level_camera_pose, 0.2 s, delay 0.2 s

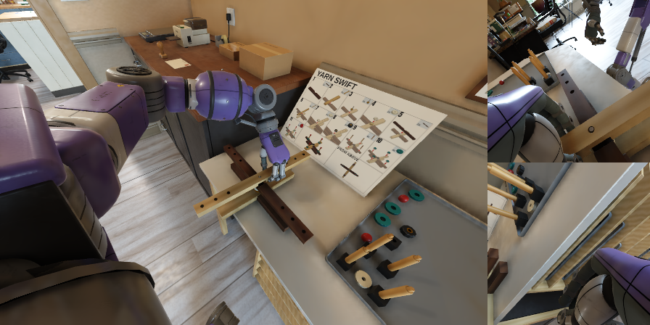R 79 489 -76, -52 15 84, 69 66 31, 5, tips 15 37 124, 21 56 125, 4 56 125, -13 57 121. L 79 422 349, -5 100 -2, -53 -1 85, 24, tips 15 -27 124, 23 -66 126, 6 -66 126, -10 -43 55. Base. Head 45 47. Camera 506, 0 73 68, 100 0 0
R520622231448515584569566531005t500500500i500500500m500500500r500500500 L520606337495600498447499585024t500500500i500500500m500500500r500500500 B500500500 E500500

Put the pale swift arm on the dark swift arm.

Rm499500501 L520606337495600498447499585009t504464484i498520493m499518492
